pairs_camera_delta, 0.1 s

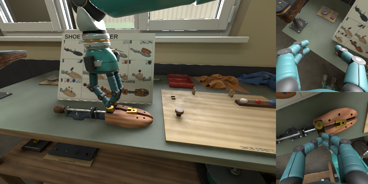R -90 27 320, 4 90 44, 94 11 -31, 0, tips 0 -6 143, 12 6 145, -12 6 145. L -395 -127 231, -23 43 87, 93 -17 33, 69, tips 0 44 145, 12 -43 147, -12 -43 147. Base. Head -7 28. Camera 253, 0 -89 -46

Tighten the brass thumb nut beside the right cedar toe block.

R: position x=+0 y=+0 z=-1 rotation rx=+0.0 ry=-23.5 rz=-12.2 grip=+4 thumb thumb_x=+0 thumb_y=-5 thumb_z=+2 index index_x=+0 index_y=+4 index_z=+2 middle middle_x=+0 middle_y=+5 middle_z=+2 | L: position x=+0 y=+0 z=+0 grip=+1 index index_x=+0 index_y=+0 index_z=+0 middle middle_x=+0 middle_y=+0 middle_z=+0 | head pan=+0.1 tilt=+0.0
